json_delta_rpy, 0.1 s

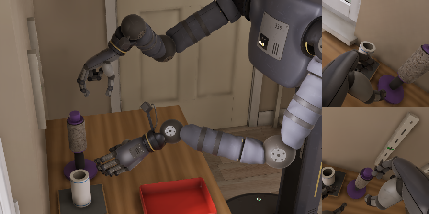R 643 -128 291, 12 18 -98, 90 -44 3, 48, tips 15 16 125, 24 78 125, 6 78 125, -10 40 66, -21 39 59. L 656 -54 107, 44 -72 -54, -85 -53 2, 56, tips 15 -12 124, 21 -82 125, 4 -83 125, -12 -83 122, -28 -85 109. Base. Camera 1058 1142 1067, -37 -76 -53, -90 44 0

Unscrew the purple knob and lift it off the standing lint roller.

{"right": {"position": {"x": 4.0, "y": 3.4, "z": -1.6}, "rotation": {"roll": -2.7, "pitch": 1.9, "yaw": 0.1}}, "left": {"position": {"x": 2.2, "y": -3.5, "z": -9.6}, "rotation": {"roll": 0.4, "pitch": 0.0, "yaw": 0.2}}}
